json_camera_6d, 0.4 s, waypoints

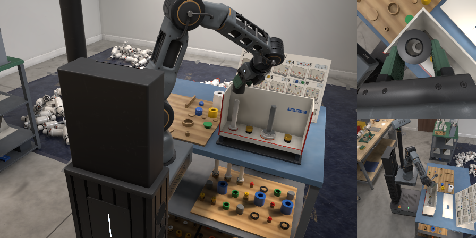R 240 -139 1167, -35 41 84, 86 -22 46, 47. Base. Camera 701, 3 -87 -48
{"arm": {"position": [0.240, -0.139, 1.167], "rotation": [-0.371, -0.886, 0.279, 0.862, -0.217, 0.458], "gripper": 0.047}, "base": [0.000, 0.000, 0.000]}

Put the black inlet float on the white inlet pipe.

{"arm": {"position": [0.237, -0.053, 1.214], "rotation": [-0.372, -0.884, 0.285, 0.863, -0.215, 0.458], "gripper": 0.039}, "base": [0.000, 0.000, 0.000]}
